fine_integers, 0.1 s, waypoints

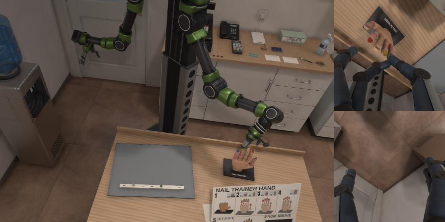R 248 -610 969, 0 0 -100, 100 0 0, 126, tips 0 -75 146, 12 74 147, -12 74 147. L 145 754 1114, -3 -8 -100, 98 -21 -2, 24, tips 0 6 144, 12 -66 147, -12 -4 144. Base. Camera 1063 1015 2182, -52 -48 -71, -72 69 6
24806,-61046,96933,-22203,-22204,13,12610,0,-7484,14559,1151,7362,14674,-1152,7362,14674,14522,75431,111367,24140,19471,-1129,2356,0,570,14381,1152,-6578,14653,-1151,-415,14437,0,0,0

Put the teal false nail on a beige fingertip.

24787,-61099,96861,-22204,-22205,2,12610,0,-7483,14560,1151,7360,14675,-1152,7360,14675,12649,76767,111402,24277,19500,-1160,927,0,262,14231,1152,-6607,14646,-1151,-64,14269,5,-9,-1
